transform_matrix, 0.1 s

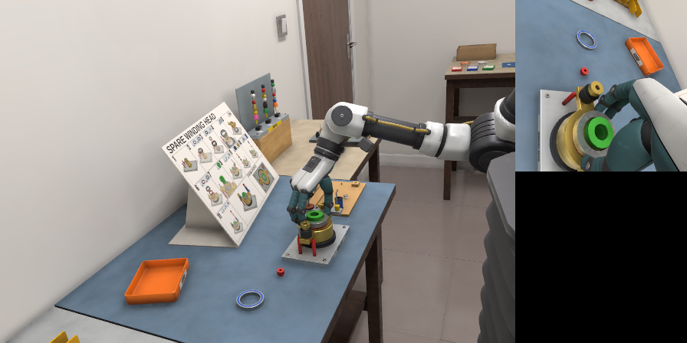R 465 -311 77, 0 0 -100, 66 75 0, 55, tips 14 13 124, 24 83 126, 6 82 125, -10 42 56, -22 42 51. Base. Camera 249 582 567, 33 -87 -37, -94 -31 -13
matrix: -0.750 0.661 0.001 0.465 0.661 0.750 0.002 -0.311 0.001 0.002 -1.000 0.077; gripper: 0.055; thumb: 0.014 0.013 0.124; index: 0.024 0.083 0.126; middle: 0.006 0.082 0.125; ring: -0.010 0.042 0.056; little: -0.022 0.042 0.051
base: 0.000 0.000 0.000

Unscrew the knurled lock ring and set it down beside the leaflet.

matrix: -0.718 0.696 0.000 0.466 0.696 0.718 0.003 -0.311 0.002 0.002 -1.000 0.076; gripper: 0.063; thumb: 0.014 0.007 0.124; index: 0.024 0.088 0.126; middle: 0.006 0.087 0.125; ring: -0.010 0.041 0.056; little: -0.021 0.042 0.051
